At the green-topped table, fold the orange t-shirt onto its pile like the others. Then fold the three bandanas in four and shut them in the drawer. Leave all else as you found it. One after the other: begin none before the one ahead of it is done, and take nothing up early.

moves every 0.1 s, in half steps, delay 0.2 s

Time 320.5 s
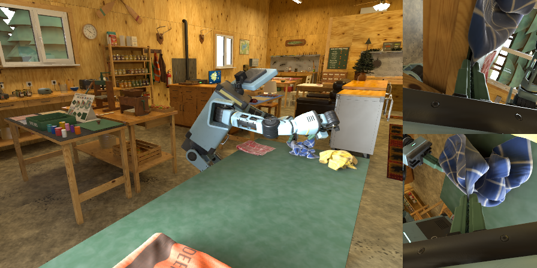C517 R666611591488571569512570430002e598586565 L660639653444541428475409468002e645619754

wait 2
R493482502498494493500 L498480508500506490500e510480509
R484464506495488486500 L499462514500510482500
R482456508494486484500e482480481 L498452518501512478500
R482458506494486484500e486474482 L496454518501514478500
R484458506494484484500e487476487 L498454516502514476500
R484460508494484484500e488482489 L498454516499512477500
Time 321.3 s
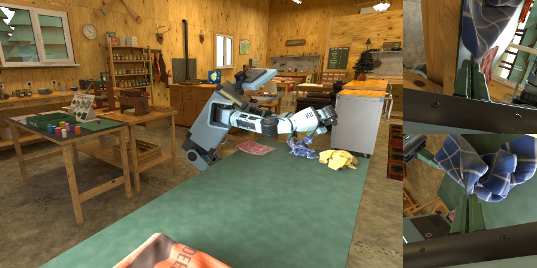C517 R663604593489575566525566429002e594582561 L659631656445548432460413470002e648612757

R484458508494486484500e488482489 L498454516499512477500
R482458506494486484500e490488491 L498454516499512477500
R482468508492484482500e486488488 L498458518502514476500
R481482510492484482500e483492486 L500462518500516473500
R479486509492482482500e486500488 L500462518500516473500
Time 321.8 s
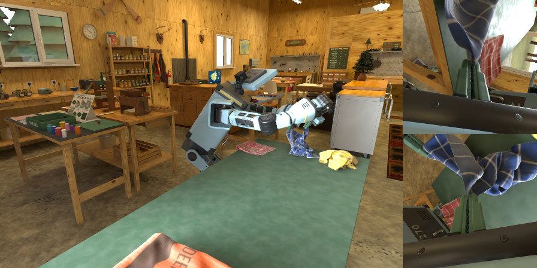C517 R659593595492580560543557430002e592578559 L659620660449559438441423476002e650605759

R481484510492482482500e482496488 L500462518501516471500
R482486508492484482500e482496488 L499464520501514471500
R480486507492484482500 L499462520500514473500
R479484509493482480500 L500460518500516473500
R481488510492482482500 L500464518500516473500
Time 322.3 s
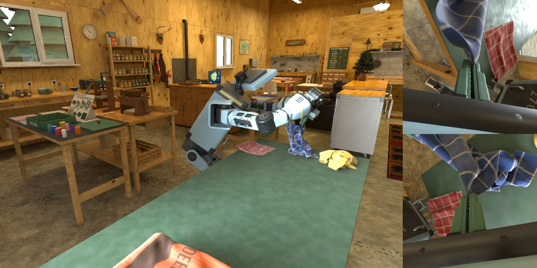C517 R654589597498585552562542434002e587577555 L658609665458572445420442485002e652596761

R484486508492482482500 L500462518501516471500
R481484510492482482500 L500460518501514471500
R479484509492482482500 L500460518500514473500
R481484510493484480500 L502462519500516473500
R481484510493484480500 L502462517500516473500
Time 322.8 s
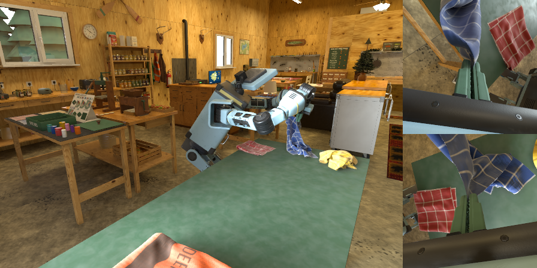C517 R648584600507589544580522445002e583576552 L658597671472582451406467499002e653586764

R481484510492482482500 L500462516500514473500
R481484510494482482500 L500460518500514473500
R481484510494484482500 L502460519501516471500
R481484510492484482500 L502460517501516471500
R483482510493482480500 L500460516502514474500e496464509
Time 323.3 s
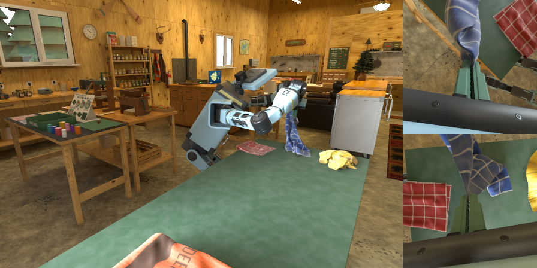C517 R642580603517590540591502458002e579575550 L659586676487588454401492513002e653578765

R483484510493482480500 L500458518500514473500
R484486508492484482500 L500462516500514473500
R488492505494490490500 L500480510500510484500
L501492502
hold
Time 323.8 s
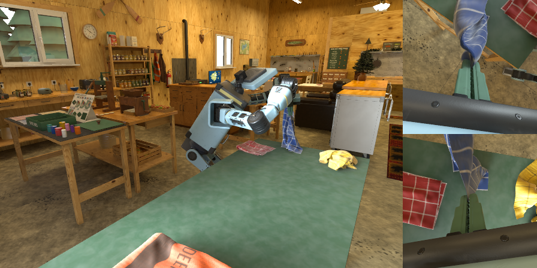C517 R638576606526589536595484472002e576574548 L659577680502589455404515525002e652571768

hold
L500500500
hold
hold
R500494500 L500494500
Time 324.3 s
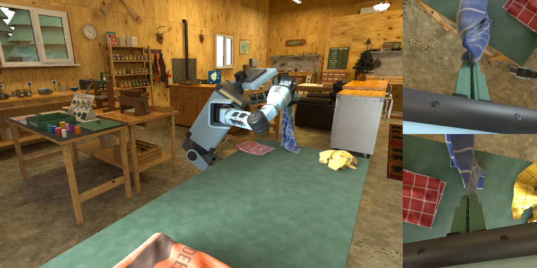C517 R638576606526589536595483473002e576574548 L659576680504589455405518527002e652571768

R500482500500500498500e509498506 L500482500e502496490
R500470500e510492509 L498470500e501490486
R500462500e508478510 L498462500e499476487
R498454500e506468510 L500454500e496466491
R498446501e510462511 L500446502500500498500e497460489
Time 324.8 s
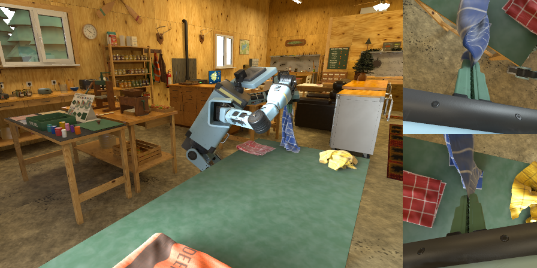C517 R638572606527589536595482473002e577573549 L659572681504589455405518527002e652570766

R500446502e508460510 L498448500e497460489
R500452500e504460509 L498450500e496460493
R500454500499500498500e501460506 L500454500e493460494
R500456500e499460506 L500456500e492460498
R500456500e498460508 L500456500e492460498
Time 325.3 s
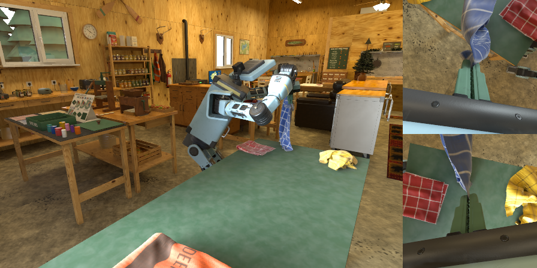C517 R637558606527589536595482473002e579562552 L658558681504589455405518527002e651559763

R498454500e496456507 L500454500e490458498
R498454501e494454507 L498454500499500498500e490456500
R500458502e492458506 L498458501e489460502
R500460500e494460509 L500460502e488460499
R498458500e490458508 L500456500e486456499
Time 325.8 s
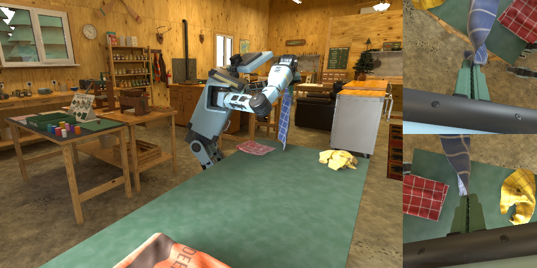C517 R637544606528589536594481473002e578548554 L658544681505589454406519527002e648545763

R498460500500500498500e487458509 L498460500e484456500
R500460500e487458511 L498460500e482456500
R500458500e488454514 L500458500e480456499
R500464502e486458515 L500466500e478460499
R500468500e486460517 L500468500e474462498
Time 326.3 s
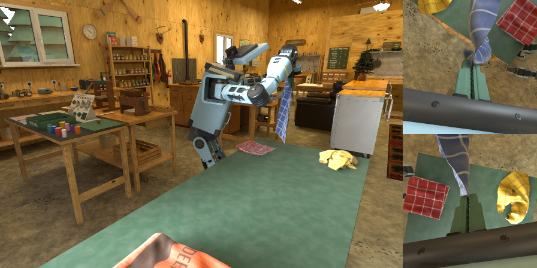C517 R637533606529589536594480473002e576539557 L658533681505589454406520527002e645535762

R502474499500500502500e483464521 L502472500e470464497
R504486499e483470521 L504486499501500502500e470474495
R506498499500500502500e492488517 L507500498e481490491
R504510499501500504500e502506509 L507510498501500502500e496506493
R504508499
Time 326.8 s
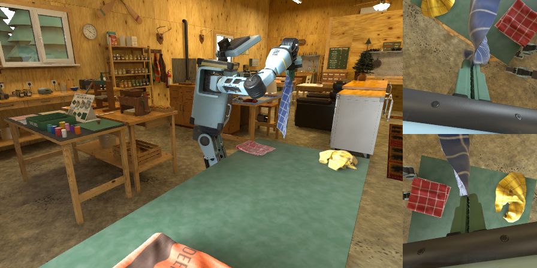C517 R637525606528589536594481473002e571528562 L658525681505589455406519527002e637525762

hold
hold
hold
hold
L500498500
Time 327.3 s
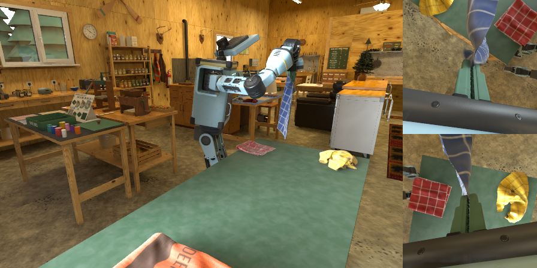C517 R638526606526589536595483473002e572529563 L659526680504589455405517527002e637526761

hold
R498496500
hold
hold
hold
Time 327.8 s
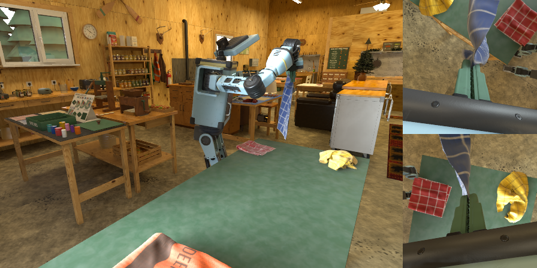C517 R638526606526589536595483473002e572529563 L659526680504589455405517527002e637526761

hold
hold
hold
hold
hold
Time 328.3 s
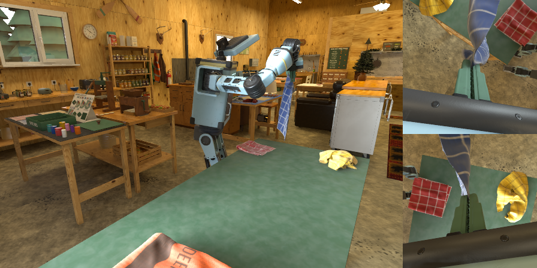C517 R638526606526589536595483473002e572529563 L659526680504589455405517527002e637526761

hold
hold
hold
hold
hold
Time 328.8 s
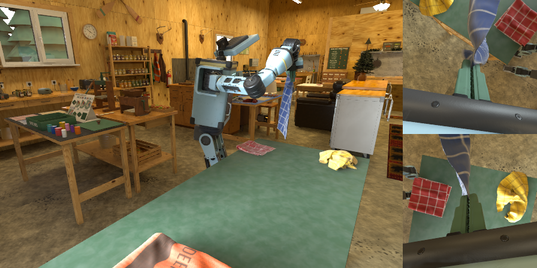C517 R638526606526589536595483473002e572529563 L659526680504589455405517527002e637526761

R499498512 L503498521e496494526
R497498522500500498500e500492500 L504498544e490488549
R497496530e499486498 L503496554e488492551
R497494528e500484500 L504496552e487498544
R498498526e501488502 L504498550e487496546
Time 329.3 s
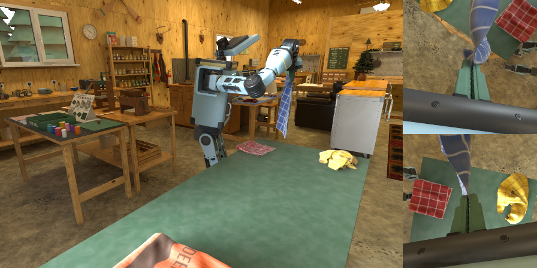C517 R637526609527589536595482473002e572529563 L660526687504589455405518527002e636525766

R499498522e502488500 L505498547e484490548
R499498514 L503498530500500500500e489490530
hold
hold
hold
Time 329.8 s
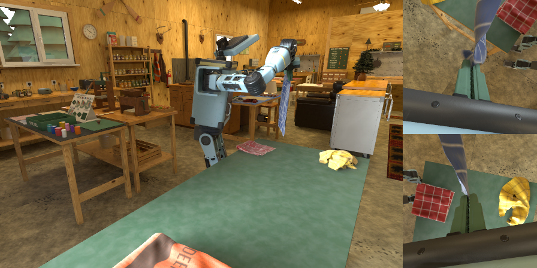C517 R637525615527589536595482473002e572525563 L661525698504589455405518527002e632523777

hold
hold
R500498502
L500498500
hold
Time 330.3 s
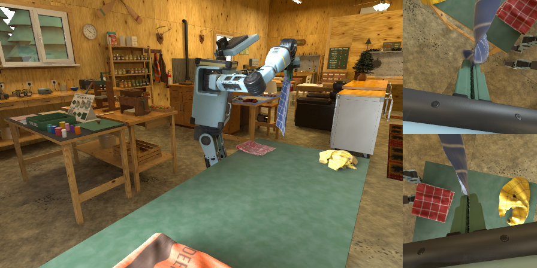C517 R637525615527589536595482473002e572525563 L661525697504589455405517527002e633523777

hold
hold
hold
hold
hold
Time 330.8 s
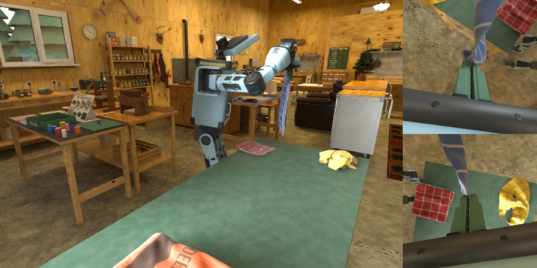C517 R637525615527589536595482473002e572525563 L661525697504589455405517527002e633523777

hold
hold
hold
hold
hold
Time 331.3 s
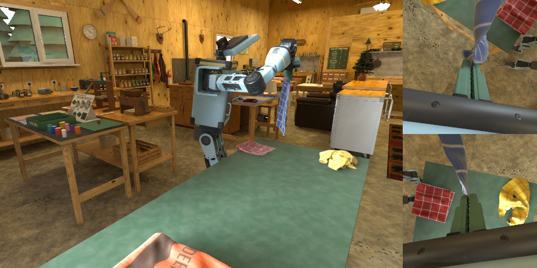C517 R637525615527589536595482473002e572525563 L661525697504589455405518527002e633523777

hold
hold
hold
hold
hold
